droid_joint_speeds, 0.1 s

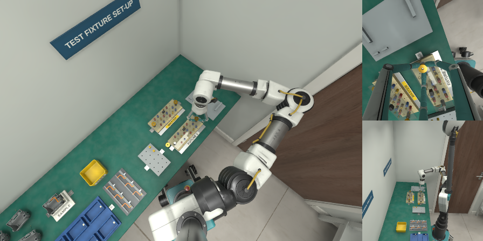R joints 116 68 -107 120 -85 86 82, 431 -258 60, 0 0 -100, -85 53 0, 18, tips 0 -14 197, 14 5 198, -12 12 199. Torso joints 242. Base. Camera 151 -32 939, 33 -15 -93, -42 -91 0

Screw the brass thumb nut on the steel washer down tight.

[-0.04, 0.08, 0.02, 0.03, -0.02, -0.06, 0.76, 0.78, 0.000, 0.000, 0.000, 0.000, 0.000, 0.000, 0.000, 0.000, 0.000, 0.000, 0.000, 0.000, 0.00]
